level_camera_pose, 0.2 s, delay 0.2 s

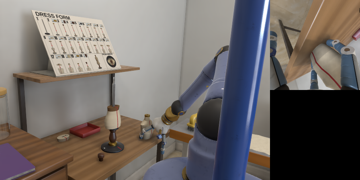R 91 487 1085, -50 77 39, -62 -63 47, 117, tips 0 -105 133, 43 19 148, -44 20 149. Base. Camera 492, 1 21 98, 100 -4 0
R523622521450577539438437547117t500500500i500500500m500500500 B500500500

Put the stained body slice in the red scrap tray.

R523622521450578539438437547142t500498498i515512498m486512498
